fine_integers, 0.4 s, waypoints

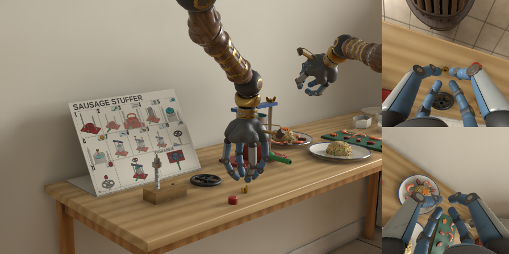R 582 -499 248, 70 -37 -61, -41 -91 8, 28, tips 0 -24 179, 24 0 179, 0 24 179, -23 0 179. L 457 103 59, 1 0 -100, -79 61 -1, 32, tips 0 25 179, 26 0 179, 0 -26 179, -26 0 179. Base. Camera -421 1427 591, 62 -75 -24, -77 -64 0
58230,-49925,24843,25588,-5026,12348,2789,0,-2355,17873,2352,42,17888,-23,2395,17870,-2334,36,17860,45729,10261,5949,-13844,28139,-76,3171,0,2548,17876,2580,-13,17895,2,-2583,17897,-2559,0,17885,0,0,0

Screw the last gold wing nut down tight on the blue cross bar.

58231,-49915,24847,25591,-5023,12353,2758,0,-2334,17880,2356,42,17884,-21,2402,17866,-2341,36,17857,45568,10421,1644,-14009,28170,18,3179,0,2520,17871,2554,-13,17918,2,-2546,17918,-2620,0,17888,9,-14,-1
